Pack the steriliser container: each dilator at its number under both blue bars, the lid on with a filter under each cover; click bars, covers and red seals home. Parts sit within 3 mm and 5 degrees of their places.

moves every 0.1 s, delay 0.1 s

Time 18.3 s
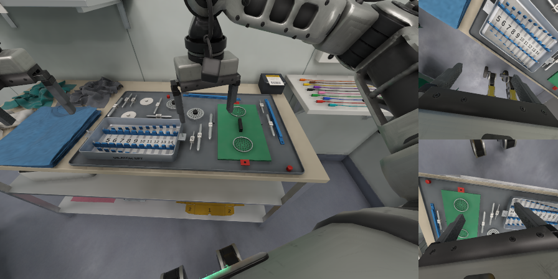C548 R499558322500600500405500468110e569519323 L404556317500600500594500533110e383516249 E481548

hold
B500500503
B500500511
B500500522
L499500499 B500500533
R499500500 B500500544
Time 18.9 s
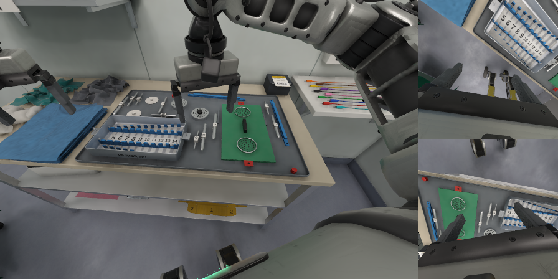C548 R499558322500600500405500467110e571519322 L404556317500600500594500533110e383516251 E481548

L499500499 B500500553
R499500500 B500500561
B500500567
B500500573
B500500577
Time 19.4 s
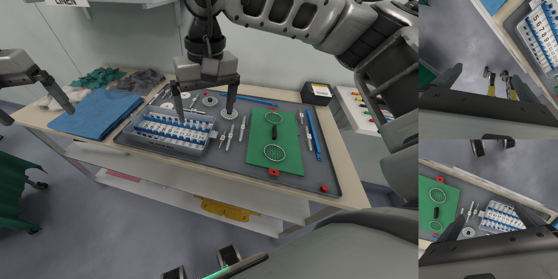C548 R498558322500600500405500467110e572519321 L404556316500600500594500533110e383516252 E481548

R499500499 L499500499 B500500579
B500500579
L500500500 B500500578
B500500576
B500500572
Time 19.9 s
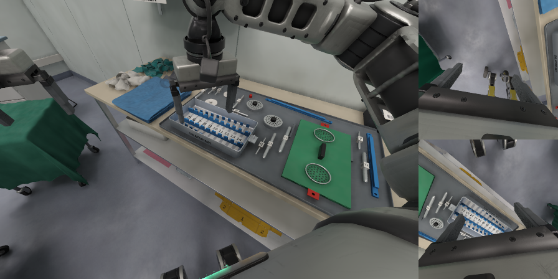C548 R498559322500600500405500467110e572519321 L404556316500600500594500533110e383516252 E481548

B500500566
B500500558
R501500500 B500500550
B500500541
R501500501 L501500501 B500500530
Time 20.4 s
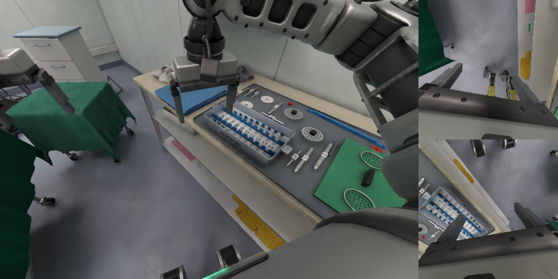C548 R498559322500600500405500467110e571519322 L404556316500600500594500533110e383516251 E481548

B500500519
R501500500 B500500508
R501500500 L501500501 B506500502
B518500500
B533500500
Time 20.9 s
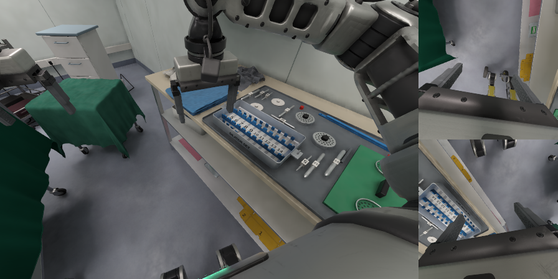C548 R499558322500600500405500468110e569519323 L404556317500600500594500533110e383516249 E481548

B545500500
B554500500
B560500501
B562500501
B561500501
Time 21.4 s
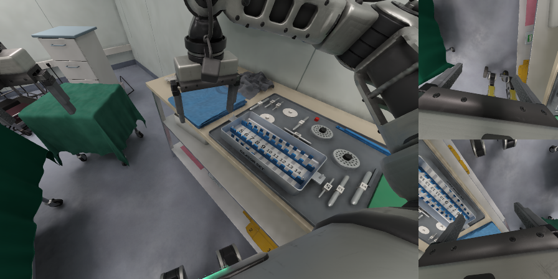C548 R499558322500600500405500468110e570519320 L404556317500600500594500533110e384516246 E481548

B557500500
B549500500
B538500500
B525500501
B512500500
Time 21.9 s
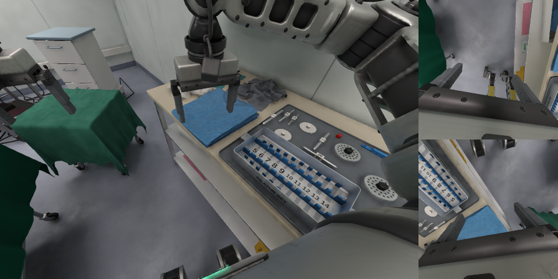C548 R499559322500600500405500468110e570519321 L404556317500600500594500533110e383516248 E481548

B502500492
B498500477
B499500460
R502500501 L502500501 B500500446
B501500439
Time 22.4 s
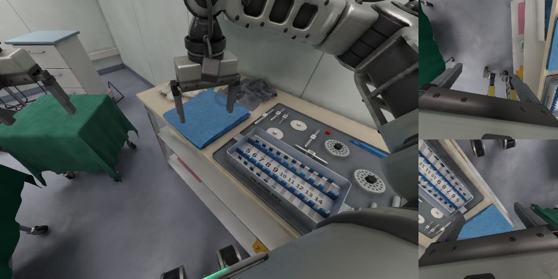C548 R499558322500600500405500467110e569519323 L404556317500600500594500533110e383516250 E481548

B501500440
L500500500 B501500448
B500500463
L499500500 B500500481
R499500499
